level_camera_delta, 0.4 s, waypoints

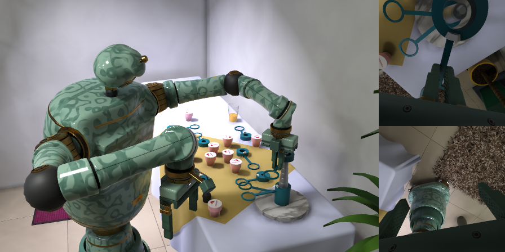R -33 619 779, 0 100 -1, -48 -1 -88, 110. L 286 709 1172, 0 100 0, 83 1 -55, 9. Base. Camera 928, -1 43 90, 100 2 0

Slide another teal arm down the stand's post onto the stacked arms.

R500500500500500500500 L500570501500500500491 B500500500
